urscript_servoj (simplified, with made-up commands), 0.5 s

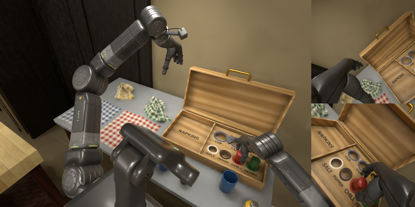R joints 103 45 -81 105 -109 71 -140, 566 -138 76, 2 0 -100, 93 37 2, 51, tips 15 13 124, 24 79 126, 6 80 125, -10 40 66, -22 39 60. L joints 145 34 -89 67 94 -98 34, 550 224 390, 0 0 -100, -100 0 0, 96, tips 15 12 123, 21 -106 124, 4 -106 125, -13 -107 122, -28 -104 102. Torso joints 176. Base. Camera -24 -144 724, 61 49 -62, 62 -78 -1
right: servoj([1.8007, 0.7818, -1.4083, 1.8255, -1.9040, 1.2390, -2.4356])
right: rq_move(119)
right: set_thumb([0.015, 0.013, 0.124])
right: set_index([0.024, 0.079, 0.126])
right: set_middle([0.006, 0.080, 0.125])
right: set_ring([-0.010, 0.040, 0.066])
right: set_little([-0.022, 0.039, 0.060])
left: servoj([2.5259, 0.5898, -1.5452, 1.1738, 1.6363, -1.7076, 0.5904])
left: rq_move(0)
left: set_thumb([0.015, 0.012, 0.123])
left: set_index([0.021, -0.106, 0.124])
left: set_middle([0.004, -0.106, 0.125])
left: set_ring([-0.013, -0.107, 0.122])
left: set_little([-0.028, -0.104, 0.102])
set_torso([0.176])
set_base([0.000, 0.000, 0.0000])

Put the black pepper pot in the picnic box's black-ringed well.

right: servoj([1.9136, 0.7615, -1.3814, 1.8929, -1.7931, 1.3203, -2.4179])
right: rq_move(120)
right: set_middle([0.006, 0.079, 0.125])
right: set_ring([-0.010, 0.041, 0.066])
left: servoj([2.5275, 0.5893, -1.5447, 1.1728, 1.6365, -1.7086, 0.5899])
